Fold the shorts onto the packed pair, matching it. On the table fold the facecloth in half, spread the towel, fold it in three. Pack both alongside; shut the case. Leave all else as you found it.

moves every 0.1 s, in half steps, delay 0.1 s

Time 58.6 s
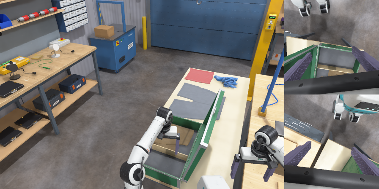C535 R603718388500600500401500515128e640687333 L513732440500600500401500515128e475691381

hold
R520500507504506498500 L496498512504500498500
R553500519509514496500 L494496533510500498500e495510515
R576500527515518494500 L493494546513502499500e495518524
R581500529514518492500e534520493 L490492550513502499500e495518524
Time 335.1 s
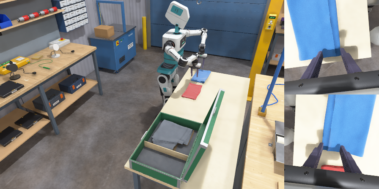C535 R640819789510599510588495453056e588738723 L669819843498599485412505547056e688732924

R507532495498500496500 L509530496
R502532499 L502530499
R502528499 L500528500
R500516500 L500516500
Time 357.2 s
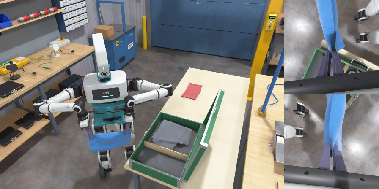C535 R400768505514599496515494401009e318715525 L460768514487599492485506599007e531710560

B525501550
R498500501 L498500501 B521501542
R498500501 L498500501 B516501532
B511500521
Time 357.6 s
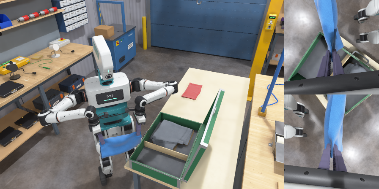C535 R418768494515599498529494404009e336715500 L476769512488599491471506596007e541710568

B505500511
R496498502 L497498499
L498498501
hold
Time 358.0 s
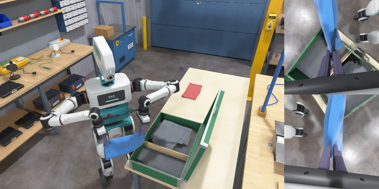C535 R425768491515599499534494406009e341715494 L482769511489599490466506594007e543710570

hold
hold
hold
hold
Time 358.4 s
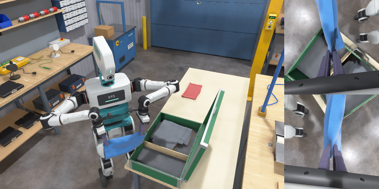C535 R424768491515599498534493406009e341715495 L482768511489599490466506594007e543710570

hold
hold
hold
hold
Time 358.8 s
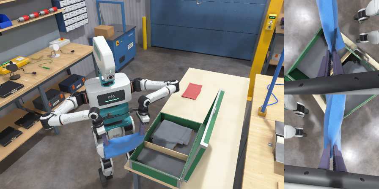C535 R424768491515599498534493406009e341715494 L482768511489599490466506594007e543710570

hold
hold
hold
hold
